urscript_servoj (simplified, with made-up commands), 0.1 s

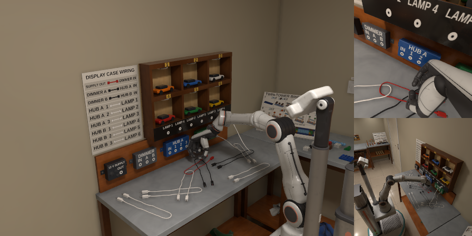R joints 13 18 86 17 60 -46, 710 -11 46, -8 31 -95, 99 13 -4, 4, tips 25 49 154, 26 85 157, 9 62 105, -14 57 94, -31 56 84. Torso joints 290. Base. Camera -475 1135 835, 72 -62 -31, -66 -75 -4
servoj([0.2302, 0.3120, 1.5018, 0.3043, 1.0522, -0.7978])
rq_move(248)
set_thumb([0.025, 0.049, 0.154])
set_index([0.026, 0.085, 0.157])
set_middle([0.009, 0.062, 0.105])
set_ring([-0.014, 0.057, 0.094])
set_little([-0.031, 0.056, 0.084])
set_torso([0.290])
set_base([0.000, 0.000, 0.0000])

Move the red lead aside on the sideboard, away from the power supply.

servoj([0.2194, 0.3422, 1.4981, 0.3662, 1.0440, -0.9071])
rq_move(249)
set_thumb([0.025, 0.048, 0.155])
set_index([0.025, 0.085, 0.157])
set_little([-0.030, 0.056, 0.085])
set_base([0.000, 0.000, 0.0001])
